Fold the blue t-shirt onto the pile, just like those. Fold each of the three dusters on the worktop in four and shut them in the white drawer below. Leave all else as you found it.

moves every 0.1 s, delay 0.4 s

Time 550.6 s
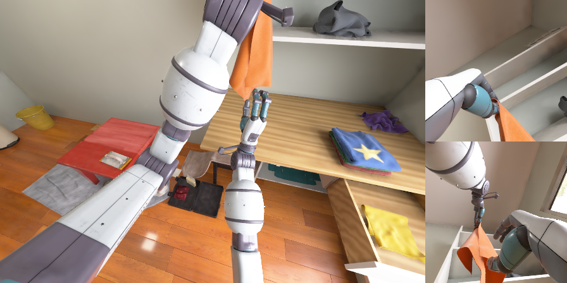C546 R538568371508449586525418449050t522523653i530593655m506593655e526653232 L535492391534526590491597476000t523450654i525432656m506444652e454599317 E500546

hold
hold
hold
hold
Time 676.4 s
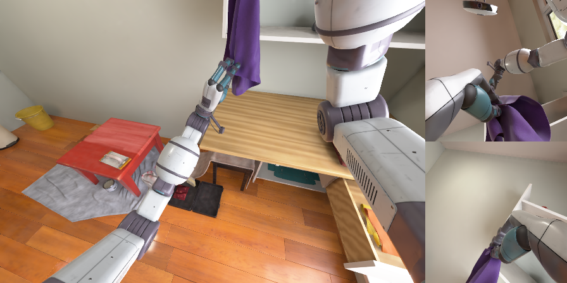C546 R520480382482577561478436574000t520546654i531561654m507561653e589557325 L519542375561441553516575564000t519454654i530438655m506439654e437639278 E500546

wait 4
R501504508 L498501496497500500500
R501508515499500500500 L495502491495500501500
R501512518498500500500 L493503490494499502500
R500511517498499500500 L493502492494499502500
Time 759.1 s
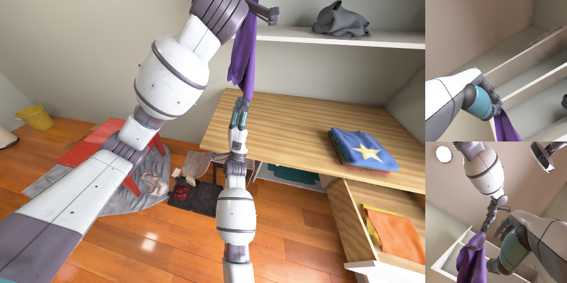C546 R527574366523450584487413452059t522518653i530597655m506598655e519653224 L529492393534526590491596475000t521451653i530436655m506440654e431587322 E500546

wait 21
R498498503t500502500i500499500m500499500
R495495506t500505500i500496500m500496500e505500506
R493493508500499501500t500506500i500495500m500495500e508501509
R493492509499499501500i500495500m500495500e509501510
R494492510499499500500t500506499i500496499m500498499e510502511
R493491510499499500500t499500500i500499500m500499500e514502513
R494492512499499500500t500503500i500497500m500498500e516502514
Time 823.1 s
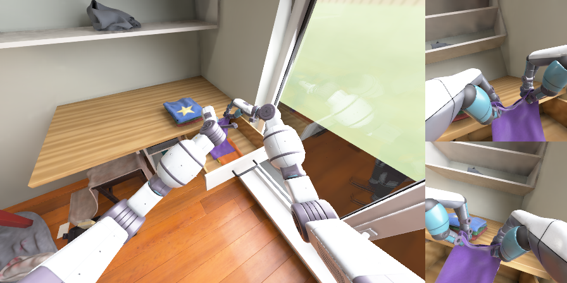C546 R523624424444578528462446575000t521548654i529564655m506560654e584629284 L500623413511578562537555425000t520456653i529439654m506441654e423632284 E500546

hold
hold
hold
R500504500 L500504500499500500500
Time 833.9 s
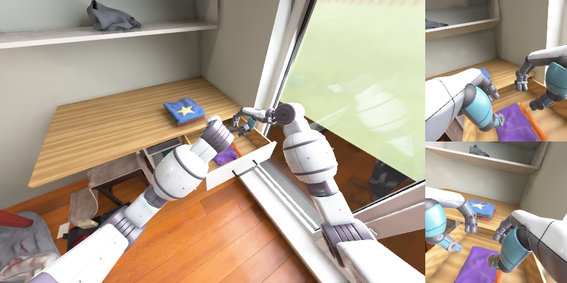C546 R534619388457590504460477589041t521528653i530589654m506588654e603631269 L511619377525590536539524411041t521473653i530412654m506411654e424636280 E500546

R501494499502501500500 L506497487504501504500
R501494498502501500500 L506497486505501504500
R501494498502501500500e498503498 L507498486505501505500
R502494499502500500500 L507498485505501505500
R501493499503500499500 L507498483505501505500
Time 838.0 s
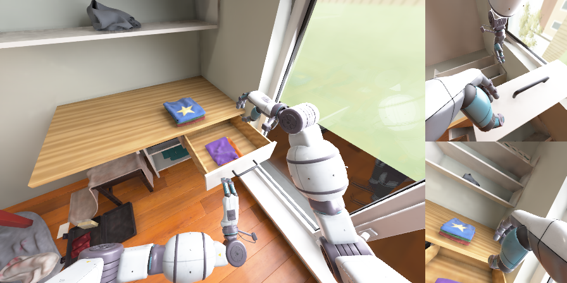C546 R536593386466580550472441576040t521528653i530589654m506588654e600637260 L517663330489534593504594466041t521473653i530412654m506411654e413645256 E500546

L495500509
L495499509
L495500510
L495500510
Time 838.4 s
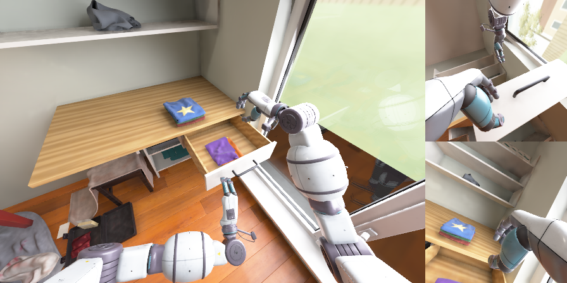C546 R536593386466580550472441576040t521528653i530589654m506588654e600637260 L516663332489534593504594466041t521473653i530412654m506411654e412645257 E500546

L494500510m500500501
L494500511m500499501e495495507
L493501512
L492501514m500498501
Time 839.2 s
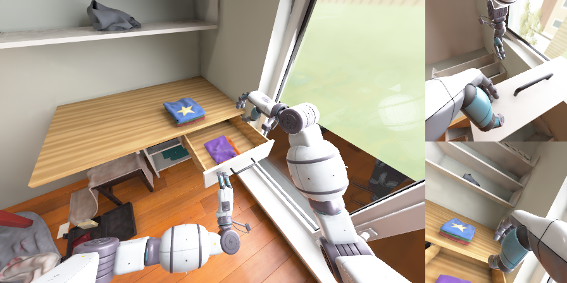C546 R536593386466580550472441576040t521528653i530589654m506588654e600637260 L512663340489534593504594466040t521473653i530412654m506413654e409642260 E500546

L488501521e493493510
L488500521e492493509
L488500522m500497501
L488500522
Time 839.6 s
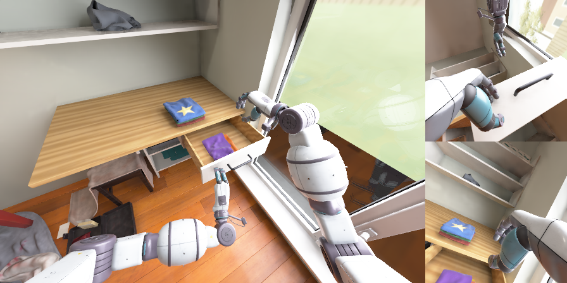C546 R536593386466580550472441576040t521528653i530589654m506588654e600637260 L508663346489534593504594466040t521473653i530412654m506413655e407641262 E500546

L488500522
L488500522
L488500522m500496501
L488500522e494492509
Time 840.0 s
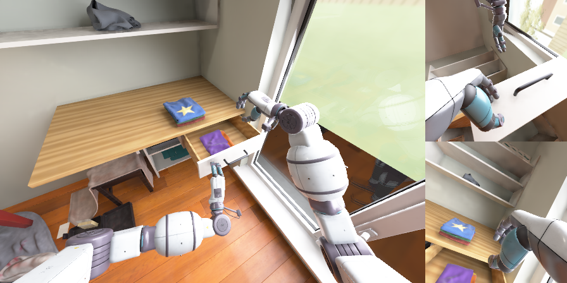C546 R536593386466580550472441576040t521528653i530589654m506588654e600637260 L504663355489534593504594466040t521473653i530412654m506413655e405638266 E500546

L488500522e494491510
L487500522e494492509
L487501521e495493507
L488501521e496494507
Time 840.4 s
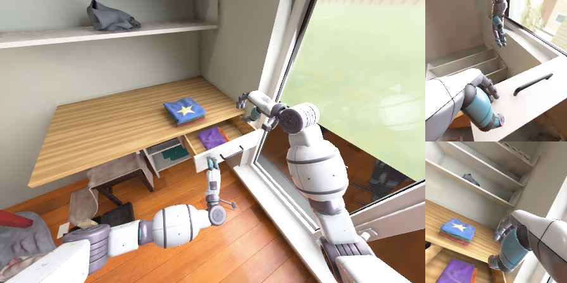C546 R536593386466580550472441576040t521528653i530589654m506588654e600637260 L499663363489534593504594466040t521473653i530412654m506413655e403636268 E500546

L488500521
L488500522m499497501
L488500521
L489500519
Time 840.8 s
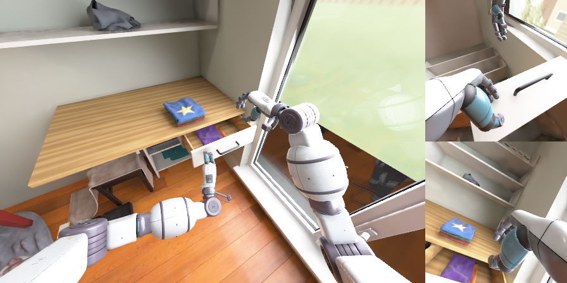C546 R536593386466580550472441576040t521528653i530589654m506588654e600637260 L494663372489534593504594466041t521473653i530412654m506411655e401633271 E500546

L490500518
L490500518m500498500e497493508
L490500517
L491500516
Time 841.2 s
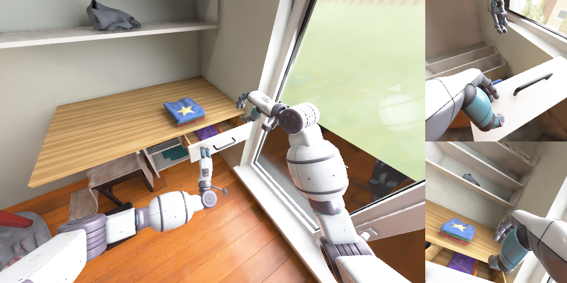C546 R536593386466580550472441576040t521528653i530589654m506588654e600637260 L489663381489534593504594466041t521473653i530412654m506411655e400631274 E500546

L492500514m500498501
L492500513
L493500512
L494500511
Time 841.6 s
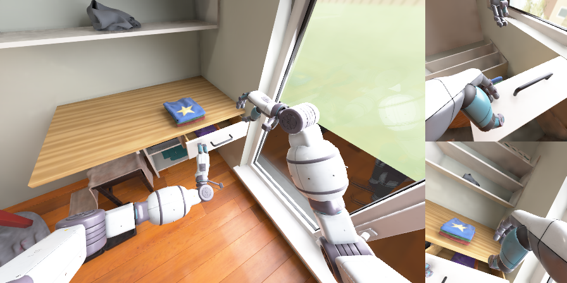C546 R536593386466580550472441576040t521528653i530589654m506588654e600637260 L486663388489534593504594466041t521473653i530412654m506411654e399629277 E500546

L495500510
L495501508m499498501
L496501507
L496501506
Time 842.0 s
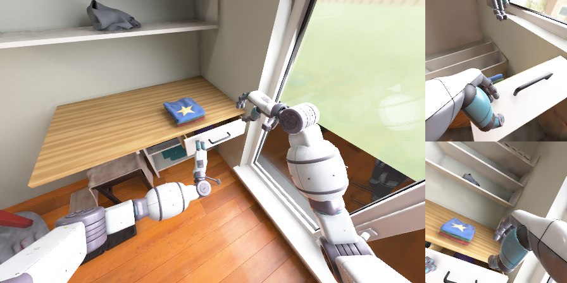C546 R536593386466580550472441576040t521528653i530589654m506588654e600637260 L483663393489534593504594466041t521473653i530412654m506411654e399628278 E500546

L497500506m500499501
hold
hold
hold
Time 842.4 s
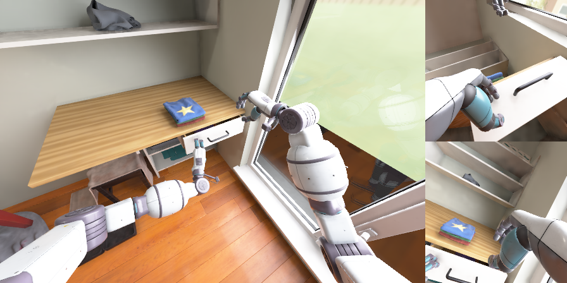C546 R536593386466580550472441576040t521528653i530589654m506588654e600637260 L481663397489534593504594466041t521473653i530412654m506411655e399627279 E500546

L499501501
L499501502
L498501504
L497500506m500499500
L497500506e499495505
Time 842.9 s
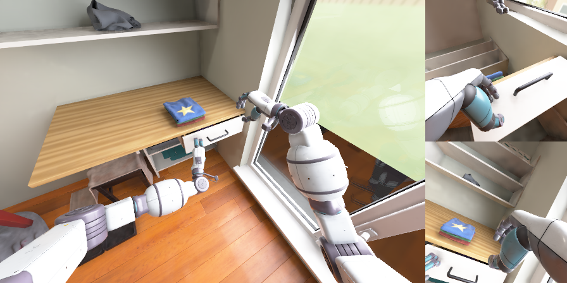C546 R536593386466580550472441576040t521528653i530589654m506588654e600637260 L480663398489534593504594466041t521473653i530412654m506411655e399627280 E500546

L497500506
L497500505
L497501505
L497500505
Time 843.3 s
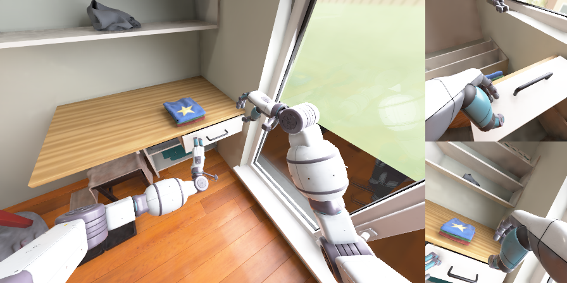C546 R536593386466580550472441576040t521528653i530589654m506588654e600637260 L479663400489534593504594466041t521473653i530412654m506411655e399626280 E500546

L497500506
L497500505
L497501505m500499501
L497501505
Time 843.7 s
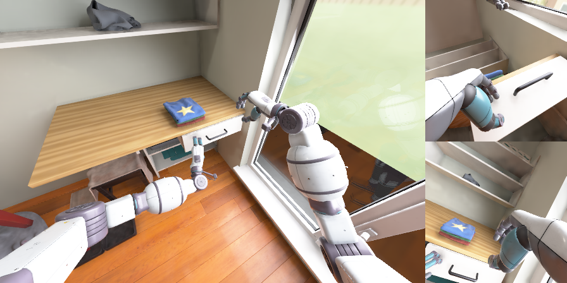C546 R536593386466580550472441576040t521528653i530589654m506588654e600637260 L478663402489534593504594466041t521473653i530412654m506411654e399625282 E500546

L497500505
L498500505
L498501505
L497501506
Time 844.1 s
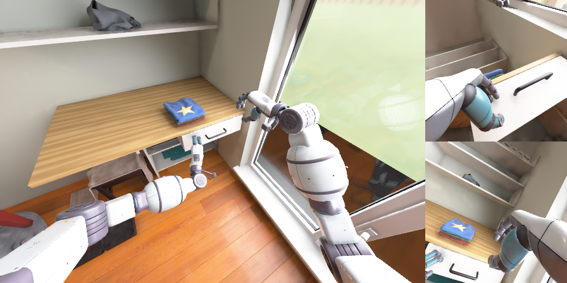C546 R536593386466580550472441576040t521528653i530589654m506588654e600637260 L477663403489534593504594466041t521473653i530412654m506411655e399625282 E500546

L497501506
L496501507
L495502508
L500502500m499495502
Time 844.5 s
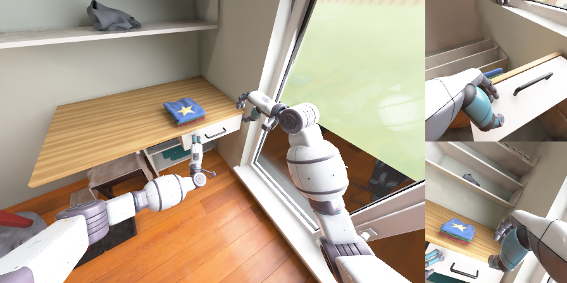C546 R536593386466580550472441576040t521528653i530589654m506588654e600637260 L476663405489534593504594466040t521473653i530412654m506412654e399625283 E500546

L500502500m499494503
Lm499494502
hold
hold
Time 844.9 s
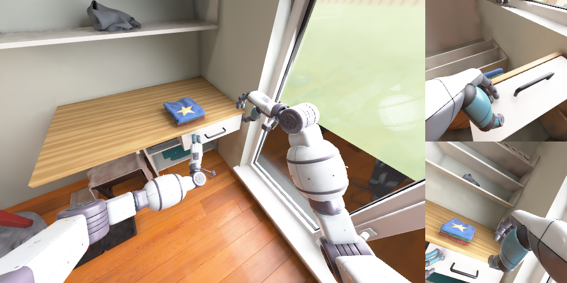C546 R535592386466580550472441576040t521528653i530589654m506588654e600637261 L476663406489533594503594467039t521473653i530412654m506415653e399625283 E500546

Lm499494502
Rt500497500i500502500m500503500 L499501501t500502500i500497500m500491502
R500500500t500494500i500506500m500506500 L501501496t500506500i500494500m500487502
R500500499t500491500i500509500m500509500 L503500491499501500500t500509500i500491500m500482501
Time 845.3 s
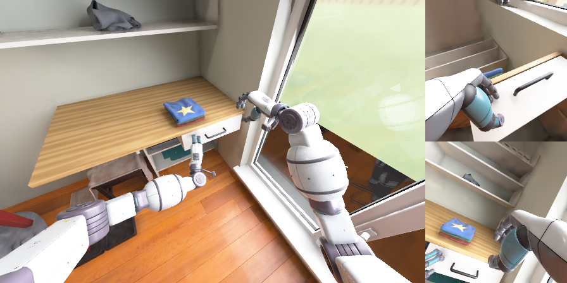C546 R536593386466580550472441576040t521528653i530589654m506588654e600637260 L476663405489534593504594466040t521473653i530412654m506413654e399625283 E500546

R501500498t500489500i500510500m500510500 L506498487498501500500t500511500i500490500m500480500
R501501497t500489500i500511500m500511500 L507498484t500511500i500489500m500488499
R501501497501500500500t500489500i500511500m500511500 L508497481499500499500t500511500i500489500m500495499
R501500497t500489500i500511500m500511500 L508497480t500511500i500489500m500497500e495502494
R501500497t500489500i500510500m500510500 L508496479499500500500t500511500i500490500m500495500
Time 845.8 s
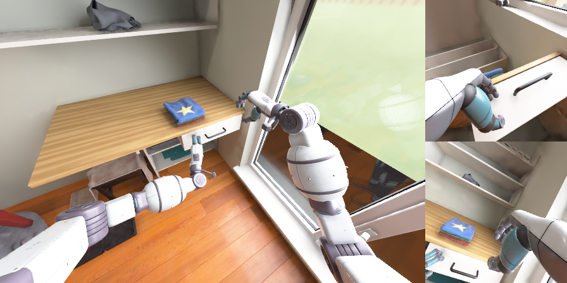C546 R536593386466580550472441576052t521522653i530594654m506595655e601637260 L477663403489535593504594466055t521478653i530406655m506401656e399625281 E500546

R501500497t500490500i500509500m500510500 L507496479498500500500t500510500i500491500m500493500
R501500497t500493500i500506500m500506500 L508496477
R501500497501500500500 L507494477497500500500
R501500497 L507492476496500500500e490499492
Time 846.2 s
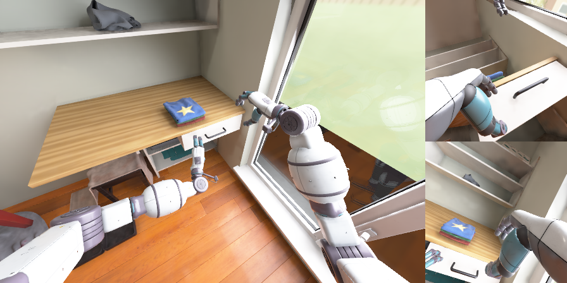C546 R536593385466579551472440575080t521508653i530609654m506609655e601638258 L480662396490536593504593464082t521492653i530391655m506389655e397626279 E500546

R501500497 L506490476496501499500e489497493
R501500497 L505489475496501499500e488498492
R500500497 L504488475495501499500e488498491
R500500497 L504486475495501500500e488498491
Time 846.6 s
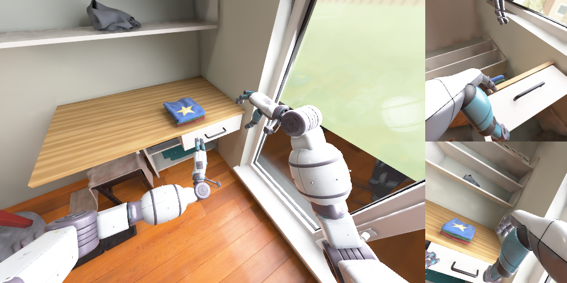C546 R536593384466579551472440575100t521498653i530618654m506618655e602638257 L483660386490540591504592461099t521502653i530383655m505382655e394627275 E500546

R501499497 L503485476495501500500e489497492
R501501497 L502485476496500500500e489498492
R501500498501500501500 L501483477496500499500e490497493
R501500498 L500484478496501499500e490497493
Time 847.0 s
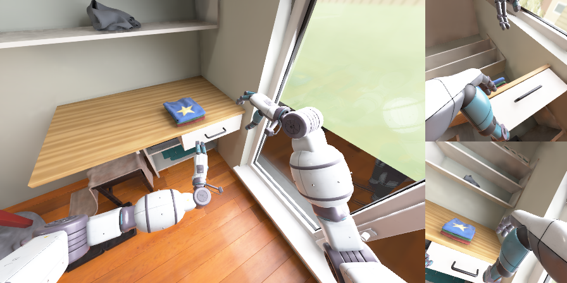C546 R537593382466579551472440575100t521498653i530618655m506618655e602638256 L485656376492546589505589455100t521502653i530383655m505382655e389626271 E500546

R501500498 L500484479496501500500e490496494
R500500498 L501484480496501500500e492497495
L500485482497500500500e493497495
R500500499 L499487484497500500500e493497496
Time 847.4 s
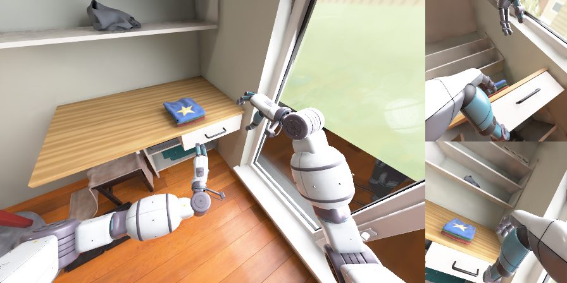C546 R537593381466579552472439574100t521498653i530618654m506618655e602639255 L486650365493552585505586449100t521502653i530382655m505382655e384625268 E500546

R500500499 L499488486
L499493492499500500500
hold
L500500501
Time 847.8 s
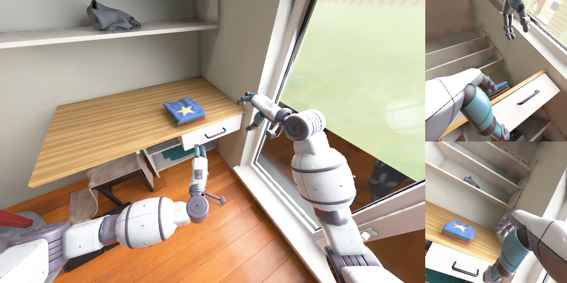C546 R537593381466578552472439574100t521498653i530618654m506618655e602639254 L486644357494556582504583444100t521502653i530382655m505382655e380624266 E500546

hold
hold
hold
hold
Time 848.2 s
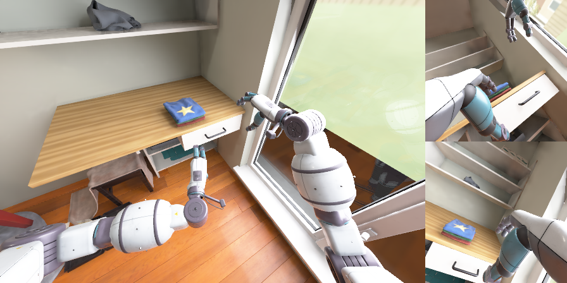C546 R537593380466578552472439574100t521498653i530618654m506618655e603639254 L486640353494558581504582442100t521502653i530382655m505382655e379623265 E500546

hold
hold
hold
hold
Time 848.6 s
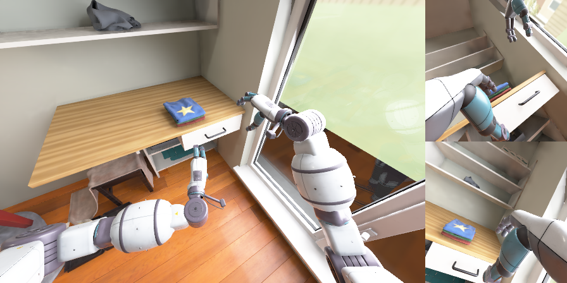C546 R537593380466578552472439574100t521498653i530618654m506618655e603639254 L486640353494558581504582442100t521502653i530382655m505382655e379623265 E500546

hold
hold
hold
hold
